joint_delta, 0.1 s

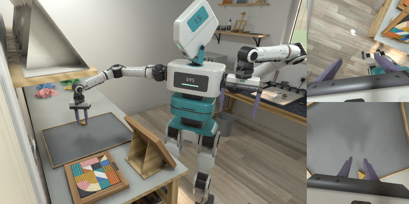R joints 59 85 -72 62 -86 77 -51, 353 -683 76, 0 0 -100, 46 -89 0, 44. L joints -11 130 37 114 -46 91 -138, 339 281 382, 0 0 -100, 0 -100 0, 128. Torso joints 396. Base. Camera 1264 307 804, -82 -40 -41, -44 90 1

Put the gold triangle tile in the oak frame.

R467518490426550476311500 B500500500
